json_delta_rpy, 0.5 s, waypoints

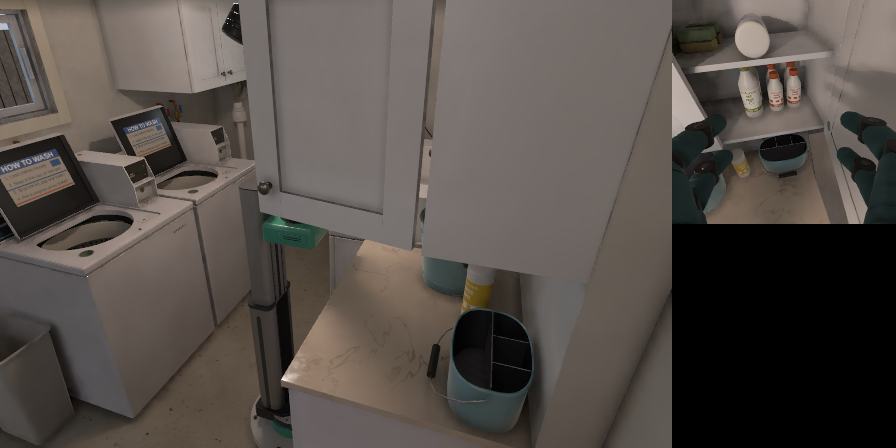R 309 -336 796, 92 -14 -36, -16 -99 -3, 100, tips 19 -58 146, 18 58 146, -18 58 147, -18 -58 147. Camera 666 -1264 909, -30 84 -45, 94 34 -1

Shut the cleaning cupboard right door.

{"arm": {"position": {"x": -121.0, "y": -27.1, "z": -20.6}, "rotation": {"roll": 1.1, "pitch": 8.9, "yaw": -8.1}, "grip": 0.80, "thumb": {"thumb_x": 0.0, "thumb_y": -0.6, "thumb_z": -0.2}, "index": {"index_x": 0.0, "index_y": 0.1, "index_z": -0.1}, "middle": {"middle_x": 0.0, "middle_y": -0.3, "middle_z": 0.1}, "ring": {"ring_x": 0.0, "ring_y": 0.3, "ring_z": 0.0}}}
